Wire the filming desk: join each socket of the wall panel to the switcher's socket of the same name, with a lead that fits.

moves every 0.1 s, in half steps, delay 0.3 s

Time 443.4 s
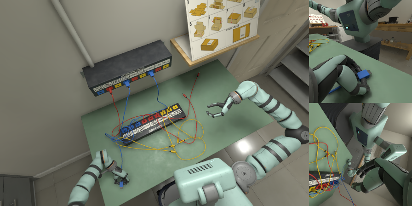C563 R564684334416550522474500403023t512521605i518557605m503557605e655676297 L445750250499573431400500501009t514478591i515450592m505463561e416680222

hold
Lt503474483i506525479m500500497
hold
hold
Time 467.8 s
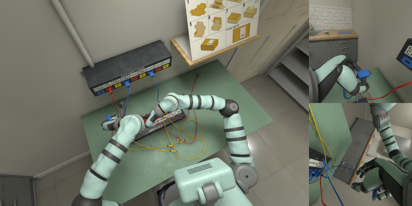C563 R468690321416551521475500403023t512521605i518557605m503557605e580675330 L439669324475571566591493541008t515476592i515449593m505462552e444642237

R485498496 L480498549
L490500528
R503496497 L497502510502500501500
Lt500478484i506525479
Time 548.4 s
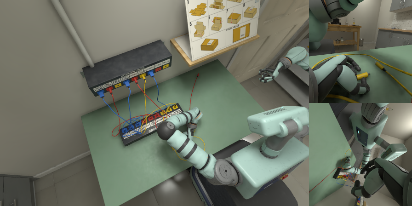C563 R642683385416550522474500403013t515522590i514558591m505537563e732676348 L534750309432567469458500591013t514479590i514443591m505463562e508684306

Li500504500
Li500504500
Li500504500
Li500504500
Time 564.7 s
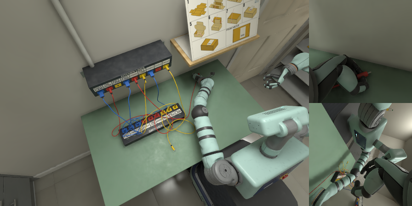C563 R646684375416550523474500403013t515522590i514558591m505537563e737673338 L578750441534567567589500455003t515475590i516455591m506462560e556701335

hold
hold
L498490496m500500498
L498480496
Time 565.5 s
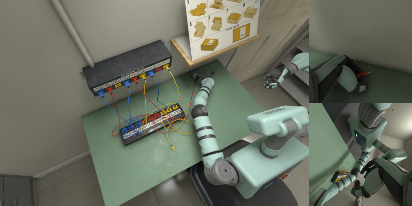C563 R645684375416550522474500403013t515522590i514558591m505537563e737673338 L578747441533567567590500455003t515474590i516455592m506461556e556698335

L496426436498480490500t500493496i502510493
L493426418496474486500t501491495i503512491m500501498
L488426409496472483500t501489494i502514490
L484424403496472483500t502487493i503515488
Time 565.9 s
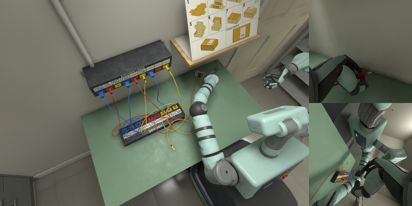C563 R646684375416550522474500403013t515522590i514558591m505537563e737673337 L578732433530566569593495464004t515474590i516454592m506461554e549683332

L480424402494472482500t502486492i504516487
R497496497 L476424401495472481500t502485491i504517486
R485496496 L472424403495474481500
R469496490 L468426405494476479500
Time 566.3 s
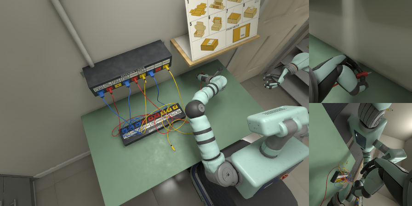C563 R646684375416550522474500403013t515522590i514558591m505537563e737673338 L574715412523564573597482485003t515474590i516454592m506462553e540665323

R443496486 L463426404495478478500
R420498483 L459426406497478476500
R401498477 L454426409496478473500
R391496474 L451426412496480473500
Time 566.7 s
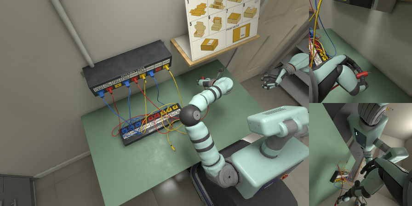C563 R639684374416550522474500403013t515522590i514558591m505537563e735674343 L568699391520562576594467503003t515473590i516454592m506462553e529653309

R388494474 L446426412498482472500
R387494473e414514587 L441426414500482469500
R385496472e406500575 L433426421500482466500
R384496473e396492564 L427426428500486463500
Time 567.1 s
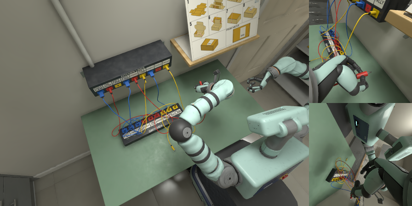C563 R616684369416550522474500403013t515522590i514558591m505537563e723680362 L557683372521559578584448517003t515473590i516454592m506462553e517648290

R386496474 L420428440502488460500
R388498474 L410434455503488456500
R388498474499500502500 L405442480506492453500
R387498476 L404454503509496455500
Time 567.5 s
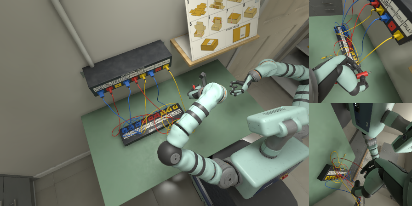C563 R590684364416550522474500403013t515522590i514558591m505537563e701678376 L541668356527551582564427524003t515473590i516454592m506462553e507653270

R389498477502500501500 L413476529510498464500
R392496477 L426498550506498474500e495512522
R403498479 L442516563504498485500e500506537
R417498480 L455528566
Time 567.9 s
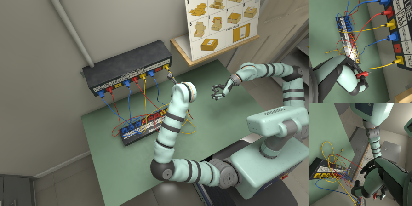C563 R565684358416550521475500403013t515522590i514558591m505537563e676674381 L521658357539535585535409522003t515473590i516454592m506462553e502659263

R441496487 L466530563
R465496492 L475526552502500501500
R485496496 L486516535
L493508520
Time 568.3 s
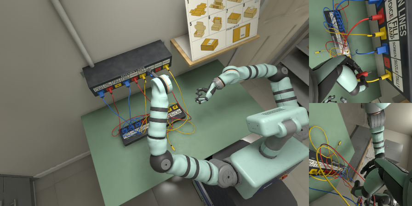C563 R546684354416550521475500403013t515522590i514558591m505537563e657672379 L509664371541531586528406520003t515473590i516454592m506462553e502661272

L501502508t502483491i504518488
R504498498 Lt501487494i503515491m500500499
Lt500491496i502511494
Lt501491496i503512494
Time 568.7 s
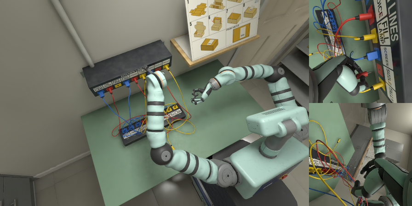C563 R543684354416550522475500403013t515522590i514558591m505537563e655672378 L506667376541530586528406520003t515473590i516454592m506462553e502662276

Li502512493
Lt501490496m500500501
R504496498 L506496500
R507496498 L508496499
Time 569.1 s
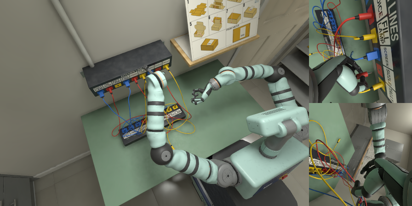C563 R543684354416550522475500403013t515522590i514558591m505537563e655672378 L506667376541530586528406520003t514474591i515455593m506462552e502662276

hold
R506496500
hold
hold
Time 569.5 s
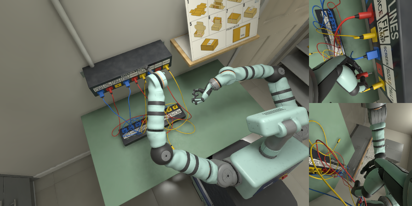C563 R544684354416550522475500403013t515522590i514558591m505537563e656672378 L506667376541530586528406520003t514474591i516455593m506462553e502662276

hold
L502496504500496500500
L499496510500492500500
L496496515499490502500
L495498519499488502500
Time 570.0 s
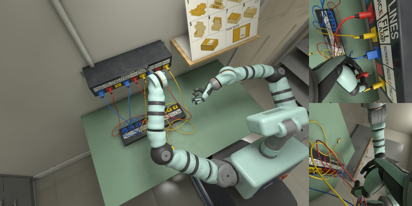C563 R544684354416550522475500403013t515522590i514558591m505537563e656672378 L506667377540530587528406520003t514474591i516455593m506462553e502662277

L495498519502492501500t502488494i503513491
L496496515502496501500t502486493i503515490
L497496510t502484491i503516488
L499496507t502482490i504518486
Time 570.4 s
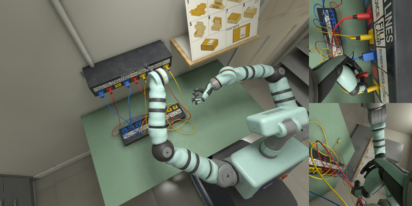C563 R544684354416550522475500403013t515522590i514558591m505537563e656672378 L504667381533531589527406522003t514474591i516455593m506462553e504661280

Lt503480489i505519485
Lt504479488i505520484
hold
hold
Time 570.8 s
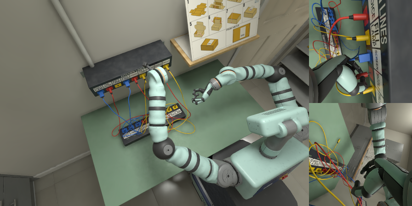C563 R544684354416550522475500403013t515522590i514558591m505537563e656672378 L503667382532530590527406522003t514474591i516455593m506462553e504661281

hold
hold
hold
hold
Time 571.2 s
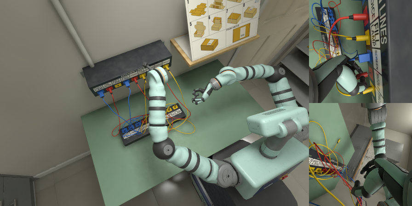C563 R544684354416550522475500403013t515522590i514558591m505537563e656672378 L503667382532530590527406522003t514474591i516455593m506462553e504661281

hold
hold
hold
hold
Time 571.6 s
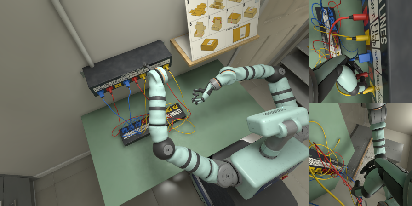C563 R544684354416550522475500403013t515522590i514558591m505537563e656672378 L503667382532530590527406522003t514474591i516455593m506462553e504661282

hold
hold
hold
L500498506t504475483i506524478
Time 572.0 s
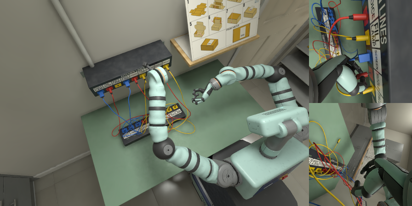C563 R544684354416550522475500403013t515522590i514558591m505537563e656672378 L503667382532530590527406522003t514474591i516455593m506462553e504661282

L499498507t505474482i507525477
L498498512
L496498517i507525476
R502500501 L496500517
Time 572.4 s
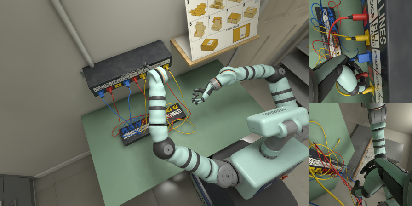C563 R544684354416550522475500403013t515522590i514558591m505537563e656672378 L503667383532530590527406522002t513473591i515455593m506462553e504661282

L495500519
L494500523
L492500525
hold
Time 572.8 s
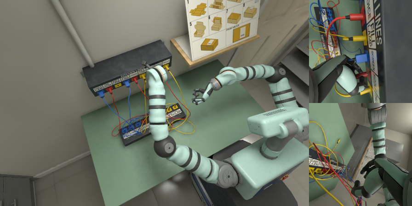C563 R544683353416550522475500403013t515522590i514558591m505537563e656672378 L502666384532530590527406522002t512472590i515454593m506462553e505661284

hold
L499500507499502502500
L503500500
L504500498
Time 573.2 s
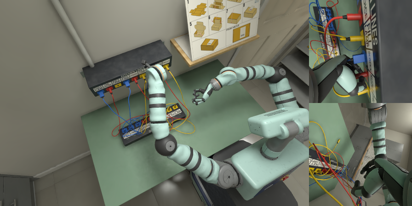C563 R544684353416550522475500403013t515522590i514558591m505537563e656673378 L502666385532530590526406522002t512472590i515454593m506462553e506661286

L503500500
hold
hold
Lt505474482
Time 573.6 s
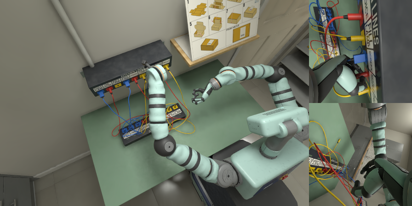C563 R544684354416550522475500403013t515522590i514558591m505537563e656672378 L502666385532530590527406522002t513473590i515454593m506462553e505661284

hold
hold
hold
R504498501 Li507525477
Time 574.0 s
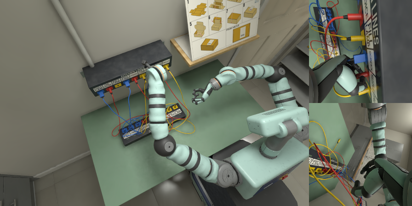C563 R544684354416550522475500403013t515522590i514558591m505537563e656672378 L502666385532530590527406522002t513473591i515454593m506462553e505661284

R516498503 L503498500t505476486i506523480m500500501
R532496506 L503496500500500500500t503487493i503510491m500501504
R556496511 Lt502501500i500494498m500501507
R579496514 L504496498t501506500i499488499m500501505
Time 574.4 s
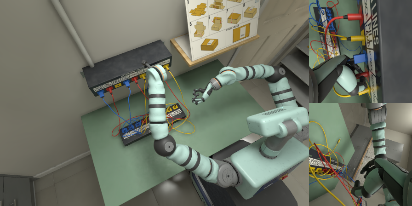C563 R545684354416550522475500403013t515522590i514558591m505537563e657672379 L502666385532530590527406522002t513473591i515455593m506462553e505661284

R600498518 L506496492t501507500i498487499
R611498520 L507496485t501507500i499489500m499500503
R615498521 L508488472t500502500i499493499m499500503
R615498521 L508480457i500498500m500500504
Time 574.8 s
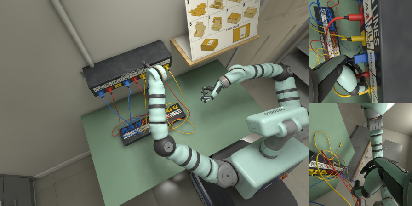C563 R561684358416549522475500403013t515522590i514558591m505537563e673674381 L502666384531530590527406522010t514477591i515445591m506463558e505661283

R615496521 L508468444500500497500t500498500i500502500
R614496520 L507454435498496493500i500504501
R614498520 L513442432495492481500
R614498523e593504442 L519434430493488468500
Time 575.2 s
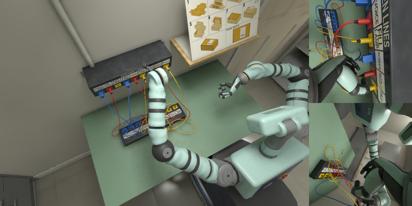C563 R587683363416549522474500403013t515522590i514558591m505537563e698678377 L503662376532530590526406522015t514479591i514440591m505463562e503660276

R614498523e589494431 L527440424489482457500e504484470
R614498523 L536454420485478446500
R614496520500500497500 L541474420482478441500
R611498520 L544498422478478439500
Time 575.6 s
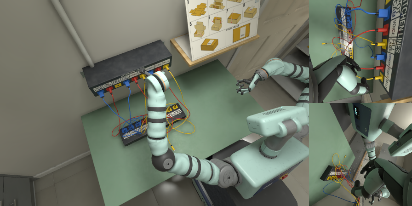C563 R612684368416549522474500403013t515522590i514558591m505537563e721679364 L507650360529528592502404528013t514478591i514443592m505463563e503657268

R600498521 L543520427475478443500
R587498518 L545538431472480443500
R565496513 L544554435469482443500
R542496506 L544568438468482442500
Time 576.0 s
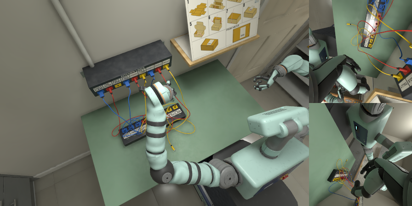C563 R636684373416550522474500403013t515522590i514558591m505537563e734674345 L517649343524529592456419537013t514478591i514443592m505463563e500662257

R519498503 L542580444465484442500
R506498500 L537586447462486442500
L529586456463488448500
L524578465468492455500
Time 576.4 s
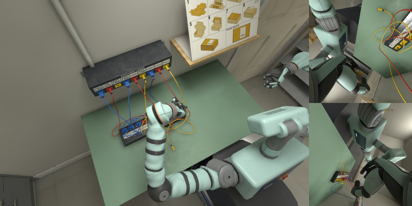C563 R646683375416550522474500403013t515522590i514558591m505537563e736672338 L527664330526540588421455543013t514478591i514443592m505463563e498672241

L518556476476494467500e505522473
L510534485485496480500
L505516494492500491500
L503502497
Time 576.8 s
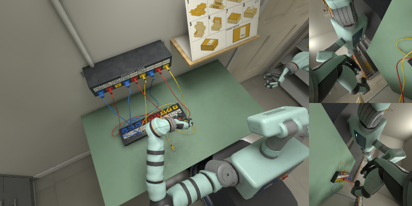C563 R646683375416550522474500403013t515522590i514558591m505537563e736672338 L532681322534549580409495542013t514478591i514443592m505463563e500679230

hold
hold
hold
hold
R500498497 L498498499
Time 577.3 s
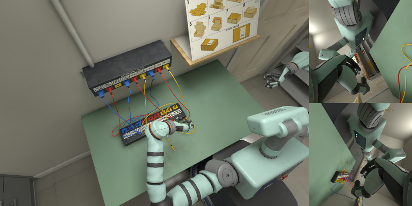C563 R646683375416550522474500403013t515522590i514558591m505537563e736672338 L533683321536550579409500542013t514478591i514443592m505463563e500679229

L497500497
R500498497
hold
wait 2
B499506500
